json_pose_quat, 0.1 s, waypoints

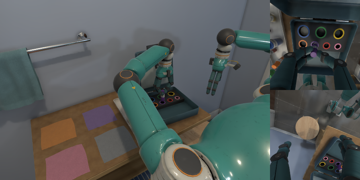R 364 -298 130, 0 1 -100, -34 94 1, 126, tips 0 -75 145, 12 74 146, -12 74 147. L 520 -100 94, -1 3 -100, -19 -98 -3, 6, tips 0 12 145, 12 -13 146, -12 -11 146. Camera -40 427 593, 71 -45 -54, -56 -83 -5
{"right": {"position": [0.364, -0.298, 0.130], "rotation": [0.000, 0.174, -0.985, -0.003], "gripper": 0.126, "thumb": [0.000, -0.075, 0.145], "index": [0.012, 0.074, 0.146], "middle": [-0.012, 0.074, 0.147]}, "left": {"position": [0.520, -0.100, 0.094], "rotation": [0.015, -0.995, 0.097, 0.007], "gripper": 0.006, "thumb": [0.000, 0.012, 0.145], "index": [0.012, -0.013, 0.146], "middle": [-0.012, -0.011, 0.146]}}

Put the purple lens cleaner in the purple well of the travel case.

{"right": {"position": [0.364, -0.298, 0.131], "rotation": [0.002, 0.174, -0.985, -0.002], "thumb": [0.000, -0.075, 0.146], "middle": [-0.012, 0.073, 0.147]}, "left": {"position": [0.520, -0.099, 0.091], "rotation": [0.036, -0.995, 0.096, 0.015], "gripper": 0.000, "thumb": [0.000, 0.005, 0.142], "index": [0.012, -0.005, 0.144], "middle": [-0.012, -0.006, 0.144]}}
